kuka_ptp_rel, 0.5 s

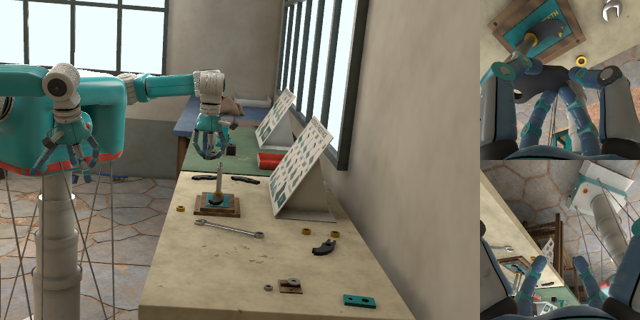R joints 92 75 -77 90 -60 88 61, 475 -314 207, -8 27 -96, -89 41 19, 118, tips 0 -98 106, 99 0 106, 0 33 123, -33 0 124. L joints 95 40 -73 77 -81 96 15, 523 136 178, -2 1 -100, 74 -67 -2, 23, tips 0 22 122, 34 0 122, 0 -15 124, -8 0 120. Torso joints 424. Base. Camera 1460 -1147 549, -52 82 -23, 83 55 8

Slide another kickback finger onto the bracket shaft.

L: PTP_REL {A1 -0.64, A2 -3.73, A3 -1.21, A4 -9.66, A5 -0.76, A6 0.60, A7 -7.58}
L: GRIP(8.7)
L: SET_index({index_x -1.1, index_y 0.0, index_z 0.0})
L: SET_ring({ring_x -1.0, ring_y 0.0, ring_z 1.0})
